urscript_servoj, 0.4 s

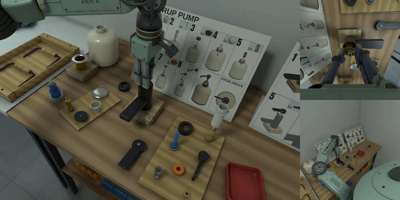R joints -29 113 89 80 -112 -95 -148, 781 -129 156, 0 1 -100, -99 -12 0, 29. Torso joints 621. Camera 384 -428 589, 56 39 -73, 62 -78 5
servoj([-0.5065, 1.9680, 1.5574, 1.3878, -1.9571, -1.6579, -2.5876])
rq_move(193)
set_torso([0.621])

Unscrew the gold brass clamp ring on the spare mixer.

servoj([-0.5069, 1.9689, 1.5581, 1.3877, -1.9587, -1.6572, -2.6102])
rq_move(161)
